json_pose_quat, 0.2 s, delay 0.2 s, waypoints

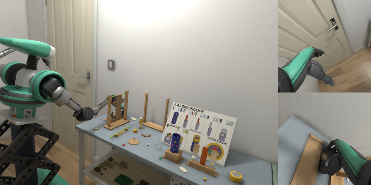R 668 -299 -2, -4 -16 -99, 97 -25 0, 19, tips 17 23 107, 18 69 107, 6 45 65, -10 42 58, -22 41 53. L 381 462 380, 0 0 -100, -100 0 0, 96, tips 15 12 123, 21 -106 124, 4 -106 125, -13 -107 122, -28 -104 102. Base. Camera -541 -1252 677, 80 53 -27, 57 -82 8
{"right": {"position": [0.668, -0.299, -0.002], "rotation": [0.051, 0.788, 0.610, -0.065], "gripper": 0.019, "thumb": [0.017, 0.023, 0.107], "index": [0.018, 0.069, 0.107], "middle": [0.006, 0.045, 0.065], "ring": [-0.010, 0.042, 0.058], "little": [-0.022, 0.041, 0.053]}, "left": {"position": [0.381, 0.462, 0.380], "rotation": [0.000, 0.707, -0.707, 0.000], "gripper": 0.096, "thumb": [0.015, 0.012, 0.123], "index": [0.021, -0.106, 0.124], "middle": [0.004, -0.106, 0.125], "ring": [-0.013, -0.107, 0.122], "little": [-0.028, -0.104, 0.102]}, "base": [0.000, 0.000, 0.000]}

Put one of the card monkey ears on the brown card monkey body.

{"right": {"position": [0.668, -0.296, -0.002], "gripper": 0.014, "thumb": [0.017, 0.025, 0.105], "index": [0.017, 0.065, 0.106], "ring": [-0.010, 0.041, 0.059], "little": [-0.021, 0.040, 0.054]}, "left": {"position": [0.381, 0.461, 0.380]}}
